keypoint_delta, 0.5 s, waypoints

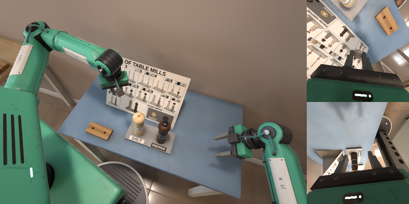R 291 625 193, -50 87 7, -15 0 -99, 60. L -144 594 436, -4 99 13, -97 0 -24, 25. Base. Camera 806, 4 84 54, 100 -4 0

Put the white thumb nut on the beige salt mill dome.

R500500500501499500501499500 L586487419512499494479499496 B500500500
